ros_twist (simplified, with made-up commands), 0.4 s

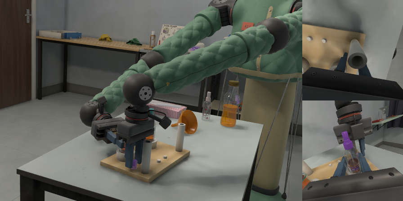R 1047 78 69, 15 98 -14, 99 -15 0, 35. L 1074 137 37, 0 0 -100, 99 11 0, 30. Base. Camera 1727 756 449, -73 -64 -25, -67 73 9

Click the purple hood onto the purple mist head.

right_twist: {linear: {x: 0.000, y: 0.000, z: 0.000}, angular: {x: 0.00, y: 0.00, z: 0.00}}
right_gripper: {position: 0.033}
left_twist: {linear: {x: -0.001, y: -0.001, z: -0.004}, angular: {x: -0.01, y: 0.01, z: 0.00}}
left_gripper: {position: 0.011}
cmd_vel: {linear: {x: 0.000, y: 0.000}, angular: {z: 0.000}}
